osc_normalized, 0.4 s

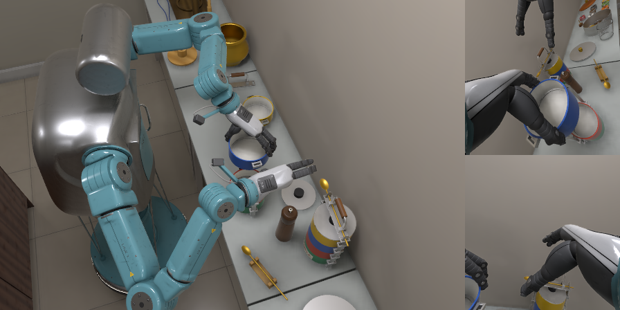R 516 -283 378, 52 52 -67, 84 -17 52, 96, tips 15 -12 123, 21 106 124, 4 106 125. L 447 -141 297, 6 -3 -100, -84 53 -7, 96, tips 15 17 120, 21 -111 121, 4 -110 124. Base. Camera 289 -793 1247, 9 55 -83, 99 -15 1

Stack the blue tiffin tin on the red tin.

[0.000, 0.000, 0.000, 0.000, 0.000, 0.000, -1.00, 0.000, 0.000, 0.000, 0.000, 0.000, 0.000, 0.000, 0.000, 0.000, 0.006, -0.065, -0.011, 0.000, 0.000, 0.000, -1.00, 0.000, 0.000, 0.000, 0.000, 0.000, 0.000, 0.000, 0.000, 0.000, 0.000, 0.000, 0.000]
